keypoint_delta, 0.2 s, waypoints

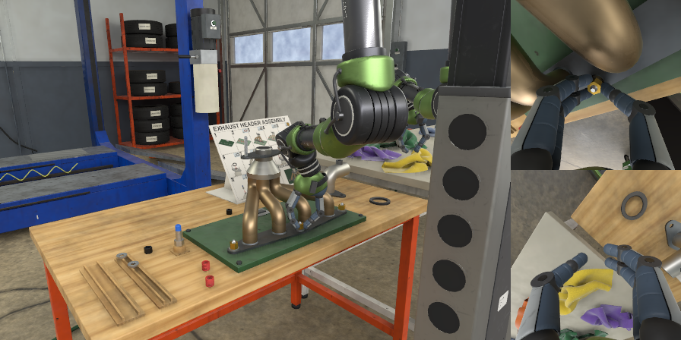R 546 271 1314, 0 100 1, -100 0 3, 23, tips 0 -21 145, 12 19 146, -12 20 147. L 120 407 973, -21 98 0, 98 21 5, 9, tips 0 14 145, 12 -13 146, -12 -12 147. Base. Camera 453, 0 25 97, 100 1 0

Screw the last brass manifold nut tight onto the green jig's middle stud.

R499500500501500500501500500t500500499i500501499m500500500 L494500483499498517525502543t500485493i500510496m500511495 B500500500
